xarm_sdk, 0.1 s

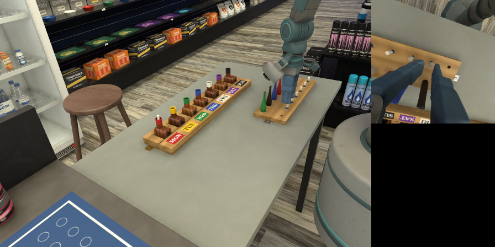R 430 -143 60, 0 0 -100, -29 96 0, 21. Base. Camera -75 642 559, 69 -47 -55, -60 -80 -8
arm.set_servo_cartesian([429.9, -142.8, 59.8, 179.8, 0.1, -163.2])
arm.set_gripper_position(201)
base.move(0.0, 0.0, 0.0)

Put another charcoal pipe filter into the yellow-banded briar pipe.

arm.set_servo_cartesian([429.6, -142.6, 53.7, 179.7, 0.1, -163.2])
base.move(0.1, 0.0, 0.0)
